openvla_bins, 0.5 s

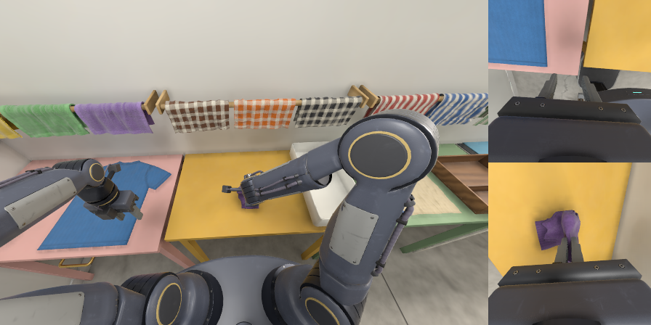R 22 119 688, -3 18 98, -5 -98 18, 7. L -376 176 536, -1 67 75, 100 -4 4, 48. Base. Head -3 49. Camera 691, 0 -66 -75

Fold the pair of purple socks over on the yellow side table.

129 152 128 156 127 129 13 128 128 128 128 128 128 112 128 128 128 128 128
